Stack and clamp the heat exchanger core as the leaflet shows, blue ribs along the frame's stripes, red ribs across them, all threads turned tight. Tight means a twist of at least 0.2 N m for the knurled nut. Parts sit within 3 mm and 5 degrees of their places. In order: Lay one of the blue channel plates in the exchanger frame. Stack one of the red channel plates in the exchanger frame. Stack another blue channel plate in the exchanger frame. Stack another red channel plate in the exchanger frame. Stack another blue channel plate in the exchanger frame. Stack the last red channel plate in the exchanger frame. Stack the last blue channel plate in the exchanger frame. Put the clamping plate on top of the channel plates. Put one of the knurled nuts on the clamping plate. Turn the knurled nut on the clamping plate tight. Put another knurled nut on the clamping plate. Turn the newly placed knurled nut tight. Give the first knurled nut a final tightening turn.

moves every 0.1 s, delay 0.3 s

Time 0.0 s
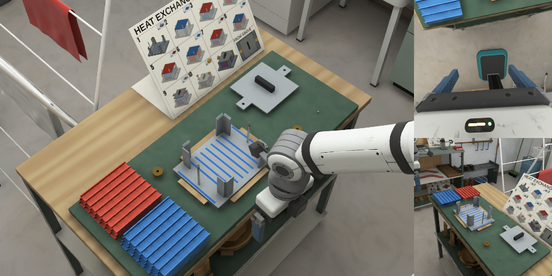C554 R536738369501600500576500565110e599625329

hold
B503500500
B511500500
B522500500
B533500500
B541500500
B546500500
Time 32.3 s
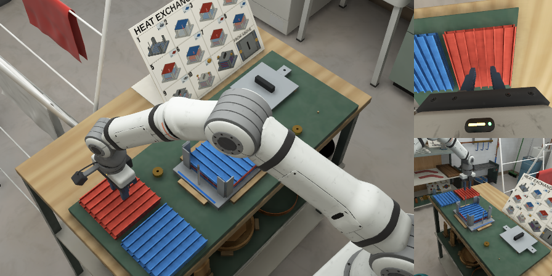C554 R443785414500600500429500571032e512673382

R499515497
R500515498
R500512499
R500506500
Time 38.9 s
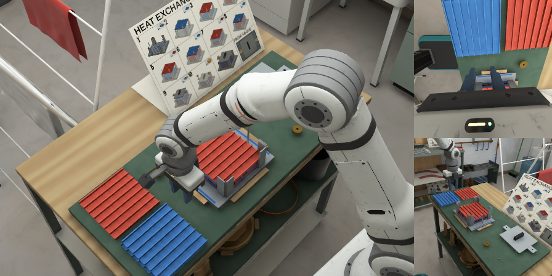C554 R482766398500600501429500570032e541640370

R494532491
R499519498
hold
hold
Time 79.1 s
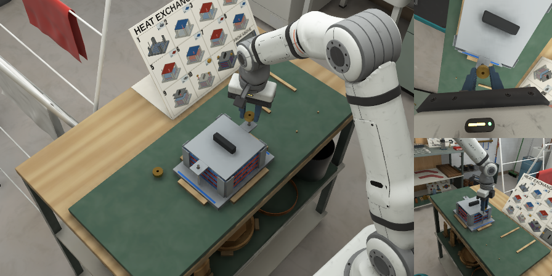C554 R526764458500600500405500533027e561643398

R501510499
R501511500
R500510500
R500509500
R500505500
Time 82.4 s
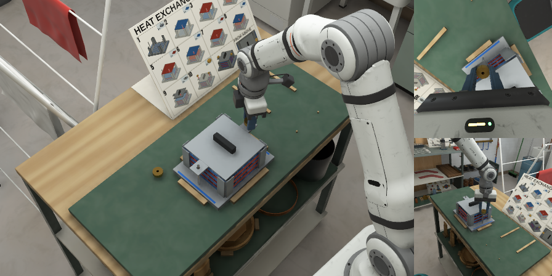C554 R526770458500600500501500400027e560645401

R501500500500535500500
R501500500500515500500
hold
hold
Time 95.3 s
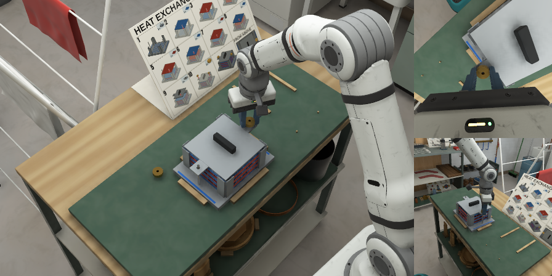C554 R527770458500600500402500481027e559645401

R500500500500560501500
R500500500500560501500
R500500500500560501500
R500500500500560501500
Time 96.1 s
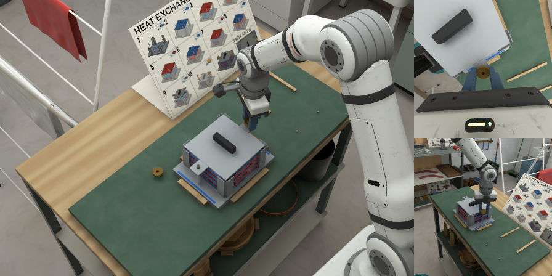C554 R527770458500600500488500599027e560645401

R500500500500560501500
R500500500500560501500
R500500501500560501500
R500500501500560501500
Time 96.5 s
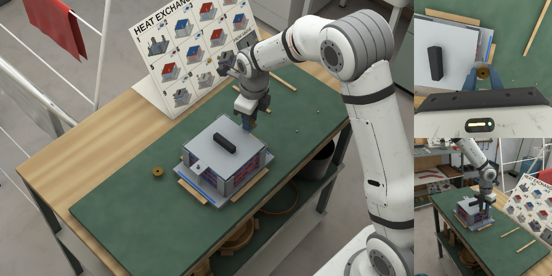C554 R527770458500600500557500582027e559645401

R500500501500560501500
R500500501500560501500
R500500501500560501500
R500500501500560501500
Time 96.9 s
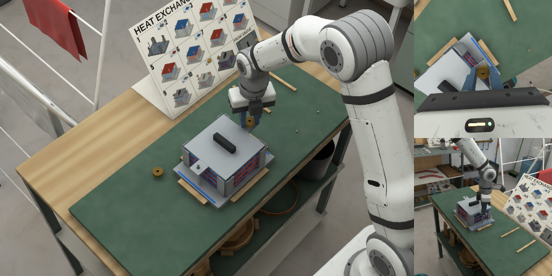C554 R527770457501600500600499502027e559645401

R500500501500561501500
R501500501500561501500
R501500501500560501500
R501500500501560501500
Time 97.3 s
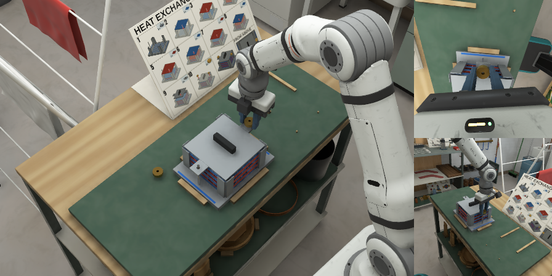C554 R526771458501600500576499435027e559646401

R501500500501560500500
R501500500500560500500
R501500500500560500500
R501500500500556500500
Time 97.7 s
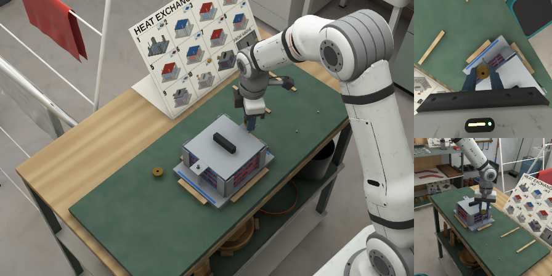C554 R526771458500600500493500400027e559645401

R501500500500537500500
R501499500500516500500
hold
hold
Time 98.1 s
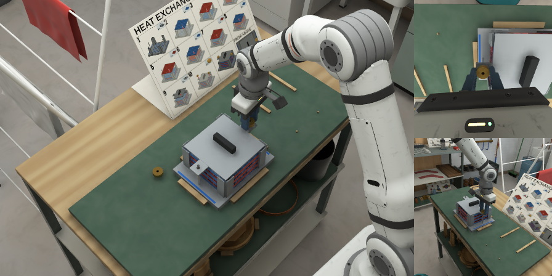C554 R526771458500600500429500430027e559646401

R501499500500500500510
R501499500500499500509
hold
R500500500
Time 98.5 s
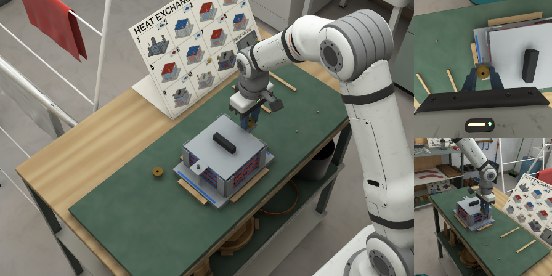C554 R526771458500600500426500432027e559646401

R499500500500496500500
R500500500500477500500
R500500499500456500500
R500500499500443500500
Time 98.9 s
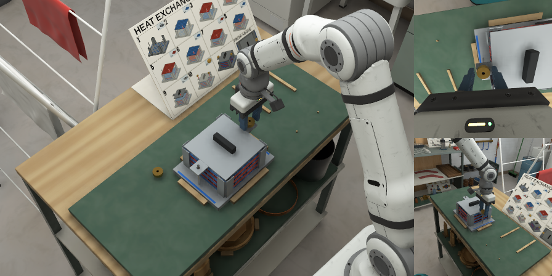C554 R527770458500600500427500431037e560645401

R500500500500440500500
R500500500500440500500
R500500500500440500500
R500500500500440500500
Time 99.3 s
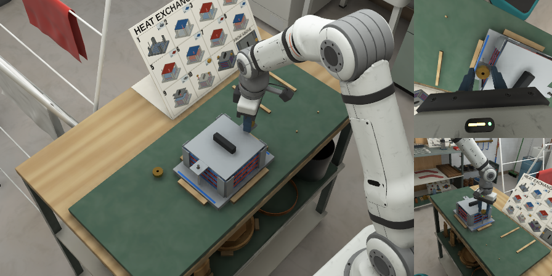C554 R527771458500600500479500402036e559645401

R500499500500440500500
R500499500501440500500
R500500500501440500500
R500500500500440499500
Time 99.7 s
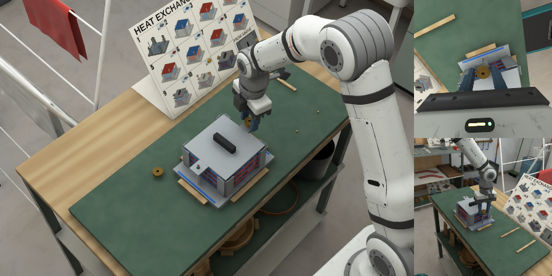C554 R527771458500600500566500425036e560646401

R500500500500440499500
R500500500500440499500
R501500499500440500500
R500499500500440500500
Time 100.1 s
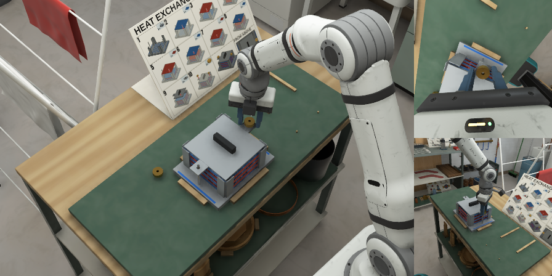C554 R526771458500600500600500499036e559645401

R500500500500440500500
R500500500501440499500
R500500500501440499500
R500499500500440500500
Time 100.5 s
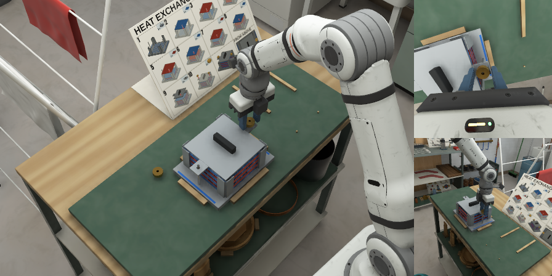C554 R527770458500600500568500573036e560645401

R500499500500440500500
R501500500500440499500
R500500500501440499500
R500500500500440500500
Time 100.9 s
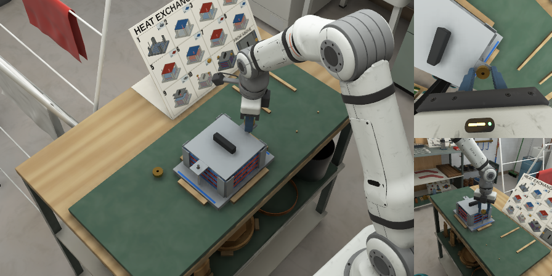C554 R526770458500600500502500600036e560645401

R500500500500440500500
R501500500500440500500
R500500499500440499500
R500500499500440499500
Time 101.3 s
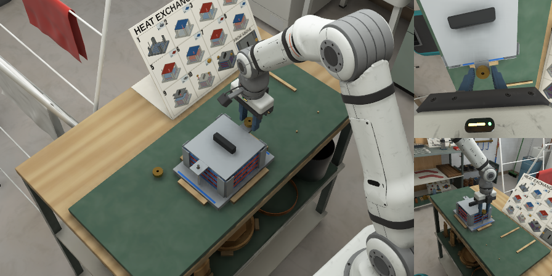C554 R527771458500600500428500569036e559645401

R500499500500444500500
R500499500500463500500
hold
R500500500
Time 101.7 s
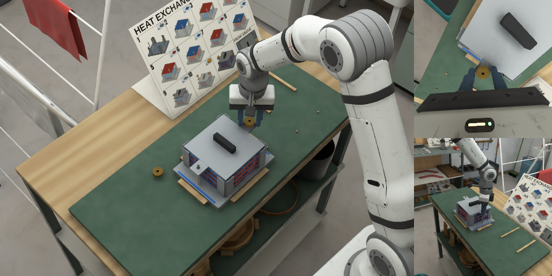C554 R527771458501600500400501493036e559646401

hold
R501500500500500501500
R500500500
hold
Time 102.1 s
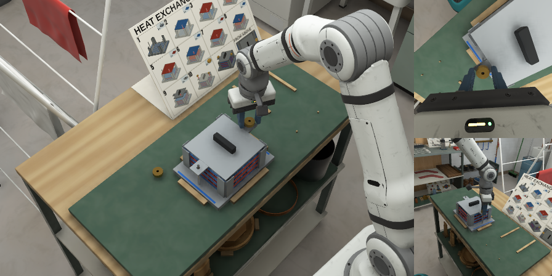C554 R527770458501600500404500471036e559645401

hold
hold
R500500500500500500478
hold
hold
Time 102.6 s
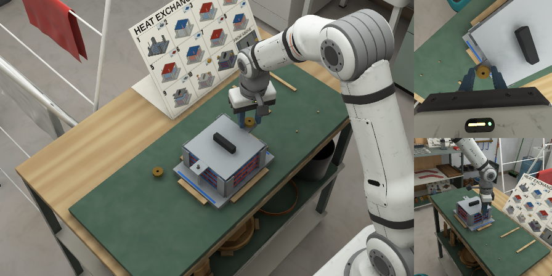C554 R527771458500600500404500471036e560645401

hold
R501499500500504500500
R501499500500523500500
R501499500500544500500
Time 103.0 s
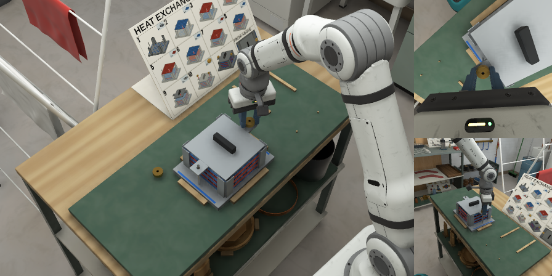C554 R526771458500600500404500471028e560646401

R500499500500557500500
R500499499500560500500
R500499499500560500500
R500499500500560500500
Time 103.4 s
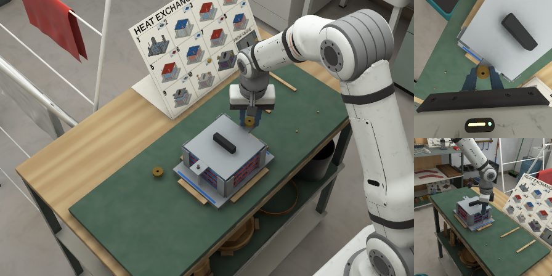C554 R527771458500600500400500510027e560645401

R500499500500560501500
R500499500500560501500
R500499500500560501500
R500499500500560501500
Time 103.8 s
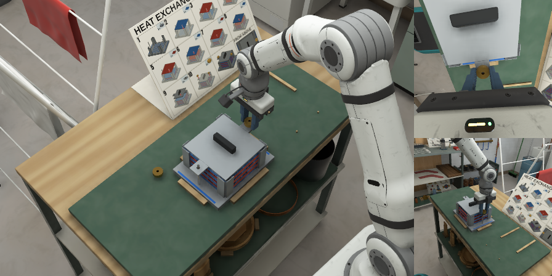C554 R527771458501600500440500580027e559645401

R500499500500560501500
R500499500500561501500
R500499500500561501500
R500500500500560501500
